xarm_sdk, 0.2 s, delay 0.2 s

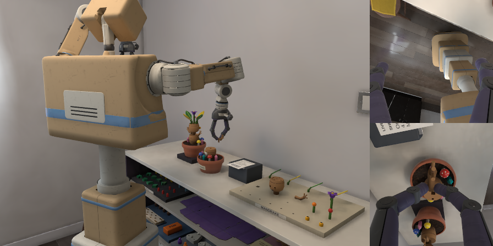R 507 -222 191, 8 11 -99, -81 58 0, 7, tips 0 -12 145, 0 11 146. L 404 245 505, 0 0 -100, 0 -100 0, 126, tips 0 75 146, 0 -74 147. Base. Camera -841 -809 565, 85 49 -20, 50 -87 -1
right.set_servo_cartesian([506.7, -222.3, 191.2, 179.9, 7.5, -125.5])
right.set_gripper_position(45)
right.move_thumb(0.0, -12.3, 145.1)
right.move_index(0.0, 11.0, 146.3)
left.set_servo_cartesian([403.7, 244.7, 505.0, -179.9, 0.1, 0.0])
left.set_gripper_position(850)
left.move_thumb(0.0, 74.5, 146.0)
left.move_index(0.0, -74.1, 146.5)
base.move(0.0, 0.0, 0.0)

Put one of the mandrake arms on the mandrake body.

right.set_servo_cartesian([528.4, -179.4, 161.4, 180.3, 7.6, -125.9])
right.set_gripper_position(0)
right.move_thumb(0.0, -4.3, 142.1)
right.move_index(0.0, -2.1, 140.3)
left.set_servo_cartesian([403.6, 245.9, 504.8, -179.9, 0.1, 0.0])
base.move(0.2, 0.2, 0.0)
